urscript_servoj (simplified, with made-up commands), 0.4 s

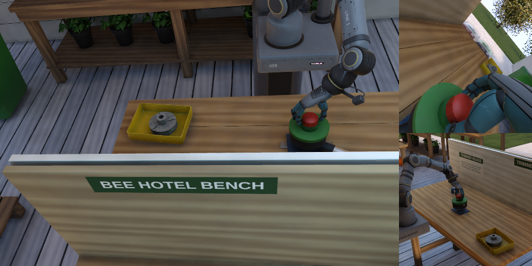R joints -45 41 -35 88 -16 65 107, 514 47 122, 0 0 -100, 10 -100 0, 53, tips 12 6 104, 18 72 106, 3 72 105. Torso joints 558. Base. Camera 1263 -109 918, -65 -16 -74, -9 99 -13
servoj([-0.7843, 0.7069, -0.6172, 1.5355, -0.2766, 1.1337, 1.8725])
rq_move(87)
set_thumb([0.012, 0.006, 0.104])
set_index([0.018, 0.072, 0.106])
set_middle([0.003, 0.072, 0.105])
set_torso([0.558])
set_base([0.000, 0.000, 0.0000])

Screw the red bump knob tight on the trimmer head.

servoj([-0.7470, 0.3686, -0.5659, 2.0048, -0.6261, 0.3980, 1.2735])
rq_move(89)
set_thumb([0.013, 0.007, 0.105])
set_index([0.018, 0.072, 0.105])
set_base([0.000, 0.000, 0.0002])
